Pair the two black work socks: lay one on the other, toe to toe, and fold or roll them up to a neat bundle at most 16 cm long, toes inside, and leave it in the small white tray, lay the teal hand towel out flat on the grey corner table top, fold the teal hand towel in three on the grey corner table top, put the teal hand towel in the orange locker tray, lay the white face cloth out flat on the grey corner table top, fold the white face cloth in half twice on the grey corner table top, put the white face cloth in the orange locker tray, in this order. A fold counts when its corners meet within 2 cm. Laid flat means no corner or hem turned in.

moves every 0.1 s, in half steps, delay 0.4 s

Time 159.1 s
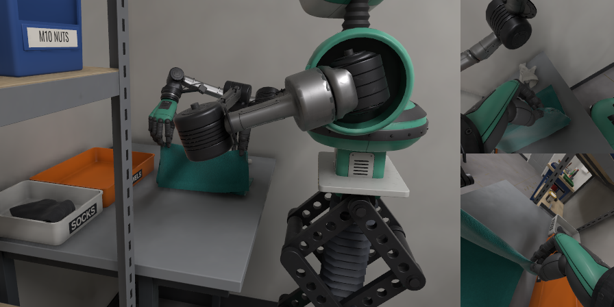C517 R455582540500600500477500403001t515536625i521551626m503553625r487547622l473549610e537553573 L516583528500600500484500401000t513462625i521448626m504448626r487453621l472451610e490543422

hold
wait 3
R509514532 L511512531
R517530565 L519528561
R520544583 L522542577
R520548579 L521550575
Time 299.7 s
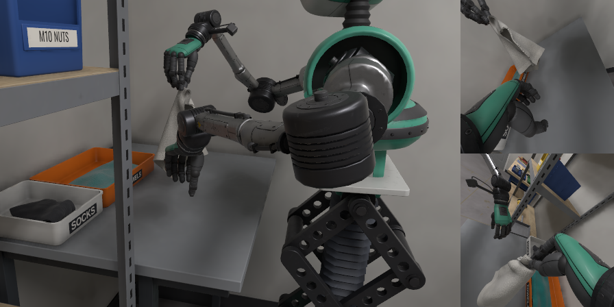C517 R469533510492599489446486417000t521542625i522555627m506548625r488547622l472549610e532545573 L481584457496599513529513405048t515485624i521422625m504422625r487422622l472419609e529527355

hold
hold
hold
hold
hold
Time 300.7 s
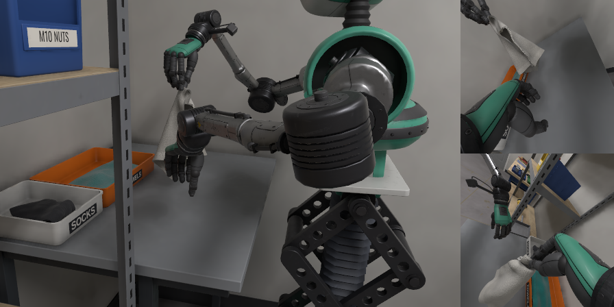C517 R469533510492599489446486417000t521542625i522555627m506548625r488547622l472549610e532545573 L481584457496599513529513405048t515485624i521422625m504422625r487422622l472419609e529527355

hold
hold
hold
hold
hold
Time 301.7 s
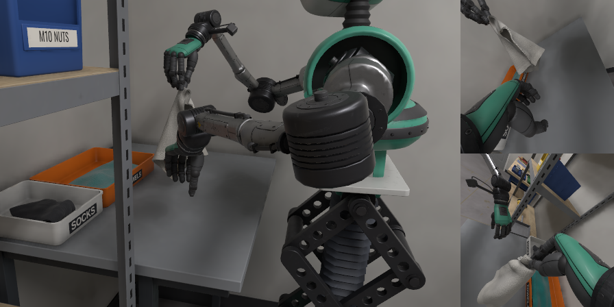C517 R469533510492599489446486417000t521542625i522555627m506548625r488547622l472549610e532545573 L481584457496599513529513405048t515485624i521422625m504422625r487422622l472419609e529527355

hold
R505520518500516500500 L502500504500498500500
R510540537500532500500 L502500510500494500500
R516552549500538500500 L501502516500492500500
R516552553500534500500 L501504520500490500500
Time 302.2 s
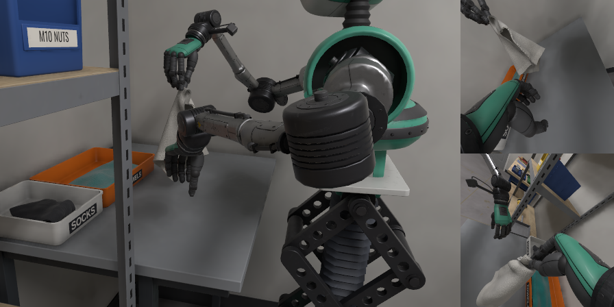C517 R469533510492599489446486417000t521542625i522555627m506548625r488547622l472549610e532545573 L481584457496599513529513405048t515485624i521422625m504422625r487422622l472419609e529527355

R517554561500524498500 L501506526500486500500
R517554569502516496500 L499510532498482500500
R519554573502510496500 L496510538498480500500
R518554577502508498500 L498510540498480500500e473538525
R520554577502506498500 L498508540498480500500
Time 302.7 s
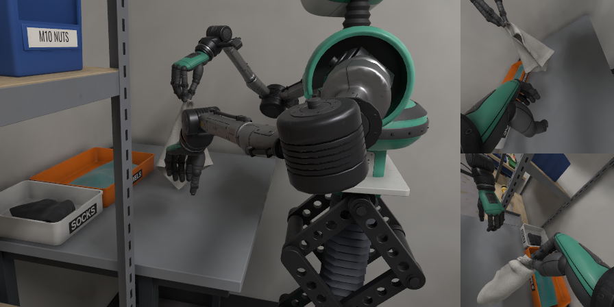C517 R472543520489599491427486433000t521542625i522555627m506548625r488547622l472549610e543551579 L481585460496599513535513407048t515485624i521422625m504422625r487422622l472419609e528529356

R521554575504506496500 L498508540498480502500
R519556575 L498510540500480500500
R519556575502502496500 L500510542500480500500
R519558575502502496500 L500510544500480500500
R519556573 L500510546498482500500
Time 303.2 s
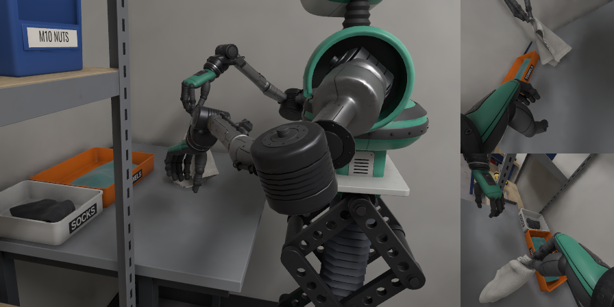C517 R478558541491599494421489440000t521542625i522555627m506548625r488547622l472549610e566555589 L481587471494599510552511415048t515485624i521422625m504422625r487422622l472419609e520541364

R521558573502500498500 L500512544498482500500
R521556573502500498500 L500510544498482500500
R519554571504500498500 L500510544500482500500
R519550569 L498510542500482500500
R517546567502500496500 L498510542498482500500
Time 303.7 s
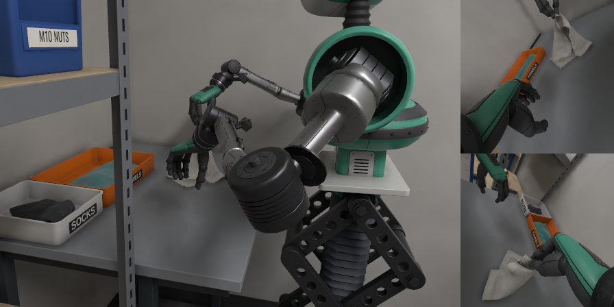C517 R482571557493600495420491440000t521542625i522555627m506548625r488547622l472549610e578554592 L480590481494599508564510424048t515485624i521422625m504422625r487422622l472419609e516551373

R519544565 L498508542498482500500
R517542565 L498508544498482500500
R517540561502500498500 L498508540500482500500
R510526539 L499504526500488500500
hold
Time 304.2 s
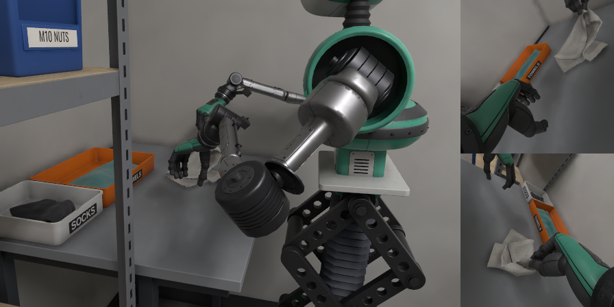C517 R486584575495600496420494440000t521542625i522555627m506548625r488547622l472549610e588553593 L480593492493600506575509435048t515485624i521422625m504422625r487422622l472419609e512561387

hold
hold
hold
hold
hold
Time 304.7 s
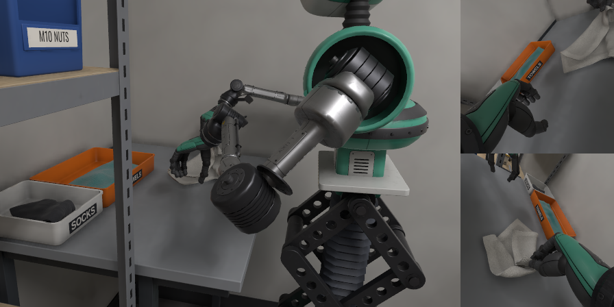C517 R489591585496600497420495440000t521542625i522555627m506548625r488547622l472549610e590553592 L480594499493600505582508443048t515485624i521422625m504422625r487422622l472419609e510566398

hold
L520504539500506500500
L540506580500512498500e487514571
L553508607500516500500e486516593
L551508606500516500500
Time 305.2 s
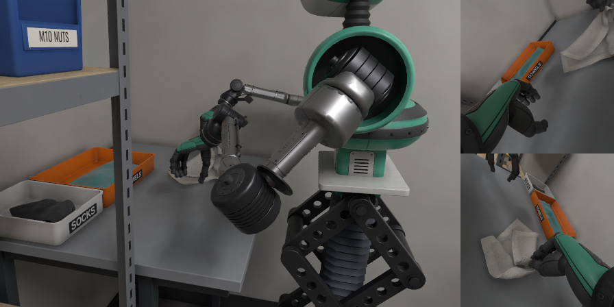C517 R489591585496600497420495440000t521542625i522555627m506548625r488547622l472549610e590553592 L480594498493600505582509443048t515485624i521422625m504422625r487422622l472419609e510566398

L551510600500514500500
L552512592502512500500
L552516584502512502500
L550518578502510502500
L551518576502508502500e515502567
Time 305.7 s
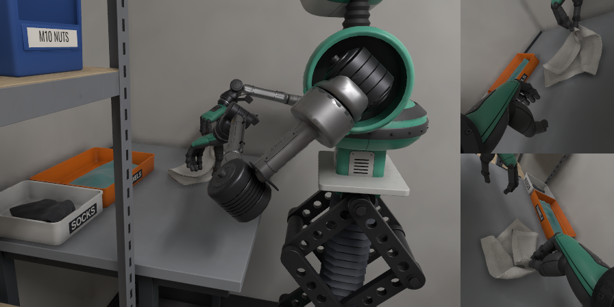C517 R489591585496600497420495440000t521542625i522555627m506548625r488547622l472549610e590553592 L490596519494600505575508434048t515485624i521422625m504422625r487422622l472419609e508569414

L547518572504506500500e515500561
L530510547502504500500
L513504517502502500500
hold
hold
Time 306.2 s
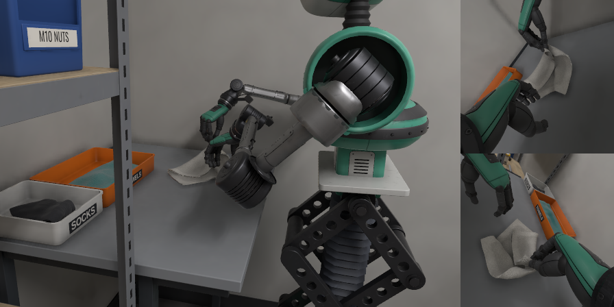C517 R489591585496600497420495440000t521542625i522555627m506548625r488547622l472549610e590553592 L504600540493600506569509428048t515485624i521422625m504422625r487422622l472419609e511571434

hold
hold
L511524531504504504500
L521546557508506508500e502488534
L521552555508506508500e490478536
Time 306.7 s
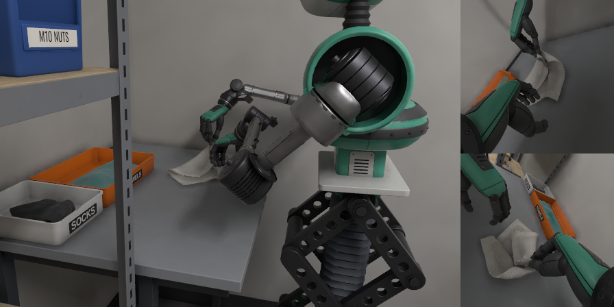C517 R489591585496600497420495440000t521542625i522555627m506548625r488547622l472549610e590553593 L506601544493599508568510427048t515485624i521422625m504422625r487422622l472419609e513571439

L509542532506504504500e485476521
L499538514e494490510
L498530506
L498520502
hold
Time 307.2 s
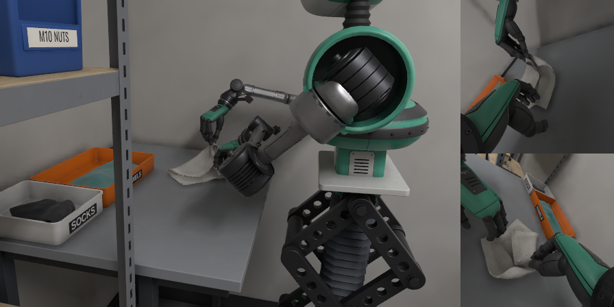C517 R489591585496600497420495440000t521542625i522555627m506548625r488547622l472549610e590553592 L509609553489599511565516425048t515485624i521422625m504422625r487422622l472419609e513569444

hold
R500500502 Lt501500501
Lt501497500i500502500m500502500r500503500l500503500
L496506500502500502500t501495500i500505500m500505500r500505500l500505500
L496508504504500504500t501495500r500505500l500505500
